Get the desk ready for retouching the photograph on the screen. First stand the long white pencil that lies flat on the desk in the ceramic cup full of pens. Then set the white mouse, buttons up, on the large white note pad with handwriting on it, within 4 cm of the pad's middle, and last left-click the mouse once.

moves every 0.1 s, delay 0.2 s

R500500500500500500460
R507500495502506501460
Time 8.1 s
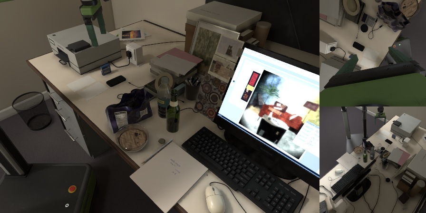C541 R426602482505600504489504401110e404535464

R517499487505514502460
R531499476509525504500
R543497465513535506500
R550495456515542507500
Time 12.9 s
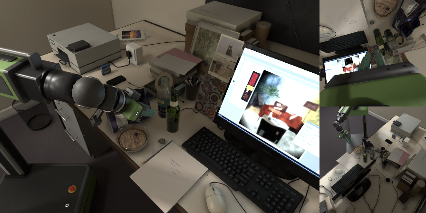C541 R486622382549571551431495572019e430574357

R500530500e501527500
R500531500e501527501
R500531500e501527501
R500529500e500527500
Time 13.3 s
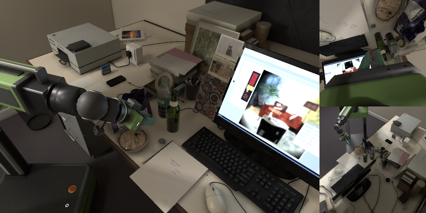C541 R486632382549571551431495572019e430584357

R500529500e500527500
R500529500e500527500
R500529500e501527500
R500531500e501527501
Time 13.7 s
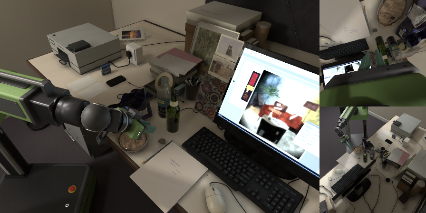C541 R486642382549570551431495572019e430594357

R500530500e501527501
R500530500e501527500
R500530500e501527500
R500530500e501527500
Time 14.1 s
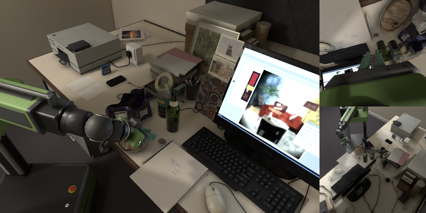C541 R486652382549570551431495572019e430604357

R500529500e501527500
R500530500e501527500
R500530500e501527500
R501530500e501527500
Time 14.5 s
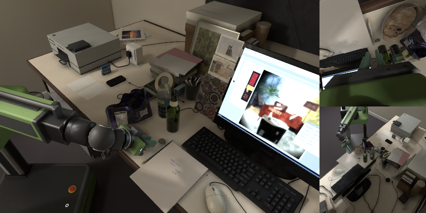C541 R486662382549570551431495572019e429614357

R501530500e501527500
R500528500e500527500
R500526500e499527499
R500522500e498526498
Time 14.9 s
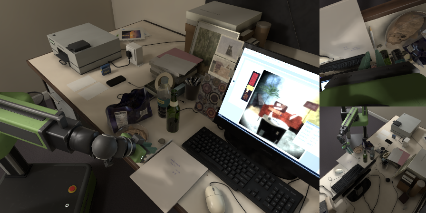C541 R486672382549570551431495572019e430624357

R500518500e499520498
R500513500e499514499
R500509500e500509500
hold
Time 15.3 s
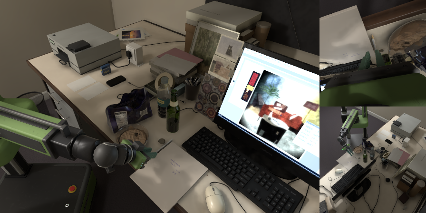C541 R486680382550569552431495572019e429633356

hold
hold
hold
R499501501
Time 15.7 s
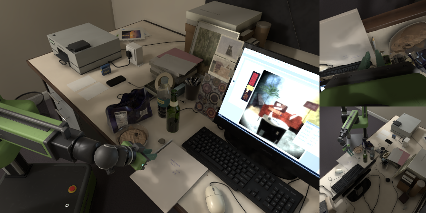C541 R486681382550569552431495572019e429635356

R497502502499500501500
R496503504
R496504505499500502500
R497504505498500502500
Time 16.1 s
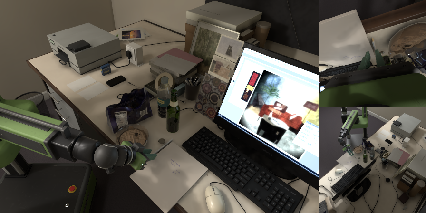C541 R485682383549570552431495572019e429635357

R497505504498500502500
R497506503498500502500
R498506502497500503500
R499505501
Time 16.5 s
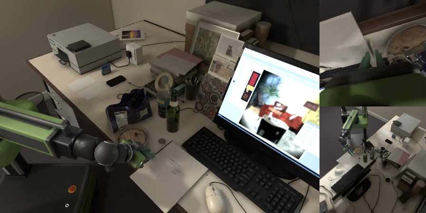C541 R484683385548572550431495573019e428635359

R500504500498499502500
R500503500
R500503500499500501500
R500503500499500501500
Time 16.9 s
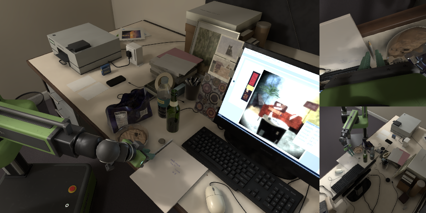C541 R484685385545575548431495572019e429635361

R500503501499500502500
R500500500500500500500
hold
hold
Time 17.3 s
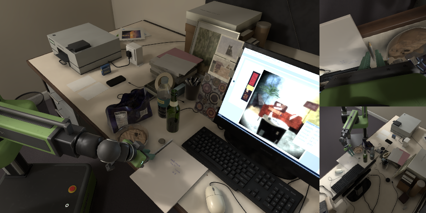C541 R483686385545576548431495572020e430635361

hold
hold
hold
R502500498
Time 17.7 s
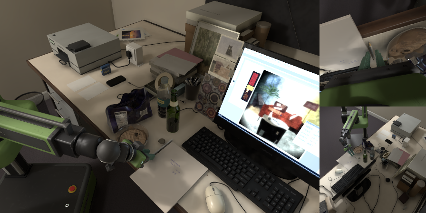C541 R483686385545575548431495572019e430635361

R504501496
R505501495
R505501495
R504499496
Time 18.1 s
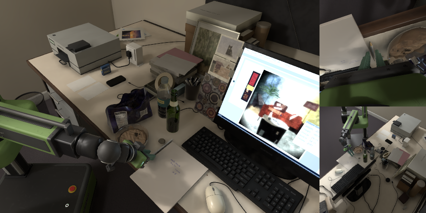C541 R484686384545575548431495572019e430635360

R502497498501500498500
R496497504499500497500
R491498509497500495500
R492499509
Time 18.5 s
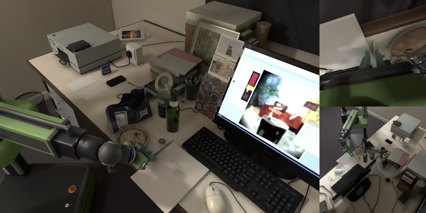C541 R485685383546574548431495572019e431635359

hold
R499500501
hold
hold
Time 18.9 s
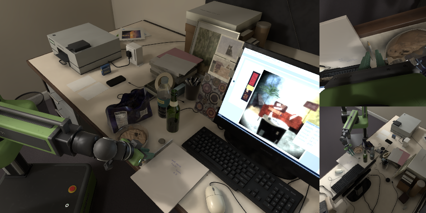C541 R483685386549574546431500572019e427635363

R500500501
R499501502
R499502503499500501500
R499504502498500502500
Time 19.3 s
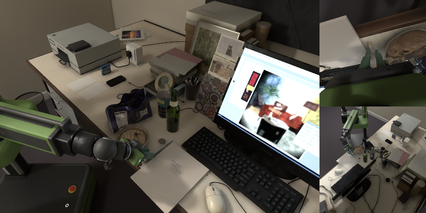C541 R483685386549574546431500572019e426635363

R500505501498500502500
R501505500498500503500
R501505499498500502500
R501504499498500502500
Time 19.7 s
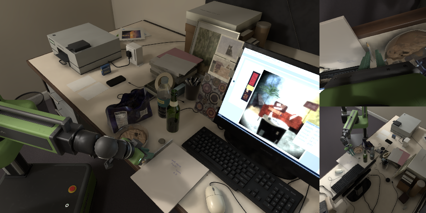C541 R482686386547576545431500572019e427635364

R500503500
hold
R500501500500500500481
R501500499500500500500
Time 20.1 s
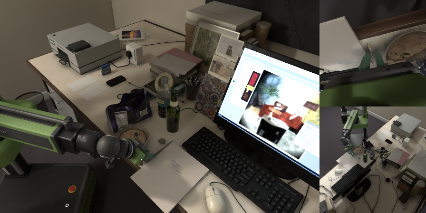C541 R483687386545578543431500572019e428635365

hold
R502500499
R501500499
R501500499
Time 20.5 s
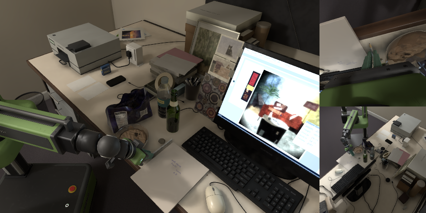C541 R483688386545578543431500572007e429635365

hold
hold
hold
R500499500
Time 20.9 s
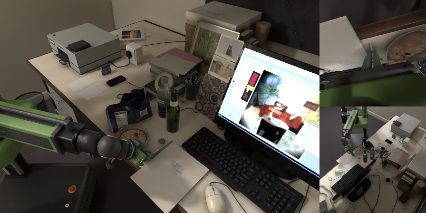C541 R483688386545578543431500572007e429635364

R500495500e500495500
R500490500e500490500
R500483500e500483501
R500478500e500478500
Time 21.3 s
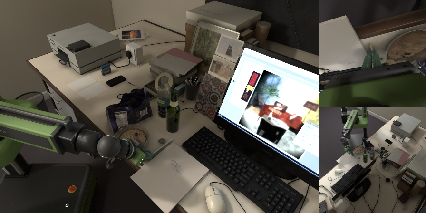C541 R483687386545578543431500572007e429635364

R500472500e499475499
R500468500e497474498
R500468500e498473498
R500468500e498473499
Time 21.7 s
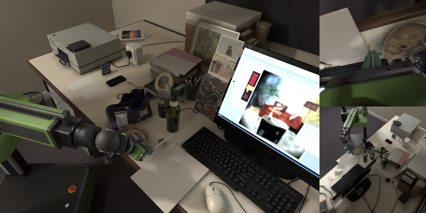C541 R483679386545578543431500572007e429628364

R500468500e499473499
R500469500e499473499
R500470500e500473500
R501470500e500473500
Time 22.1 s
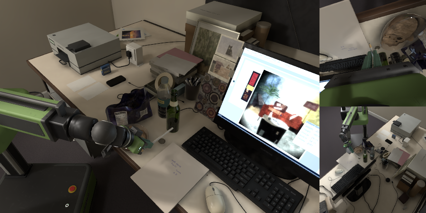C541 R483668386546577544431500572007e428618364

R501471500e500473500
R500469500e499473500
R500470500e499473500
R500470500e499473500
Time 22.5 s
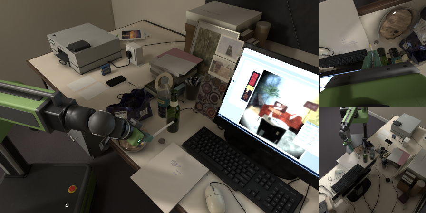C541 R483658386546577544431500572007e429608364

R500470500e500473500
R500470500e499473500
R500469500e499473500
R500470500e500473500
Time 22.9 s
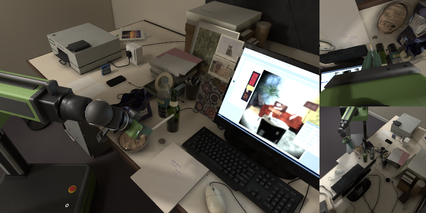C541 R483648386546577544431500572007e428598364

R500470500e500473500
R500471500e500473500
R500475500e502473502
R500480500e503478502
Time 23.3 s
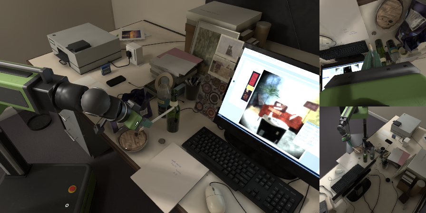C541 R483638386546577544431500572007e428588364

R501488500e502486502
R500495500e501494501
hold
hold
